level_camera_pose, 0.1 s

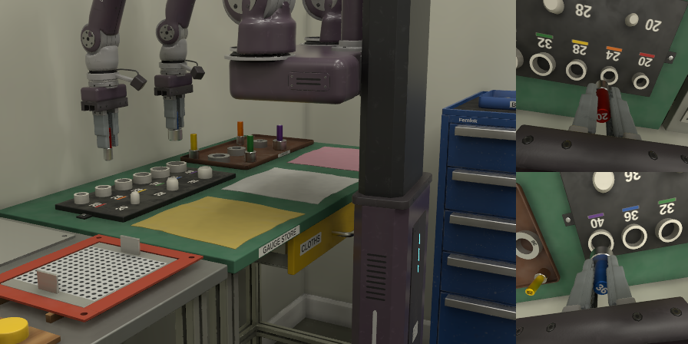R -209 288 1722, 0 100 1, -51 0 -86, 18. L -332 291 1504, 1 100 0, -51 1 -86, 17. Base. Camera 1262, 0 23 97, 100 1 0
R448572680500600501449500414018 L417573626501600500449501414017 B500500500

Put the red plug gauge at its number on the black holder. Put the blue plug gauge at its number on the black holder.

R443574674499600500449500414000 L412574618501600500449500414000
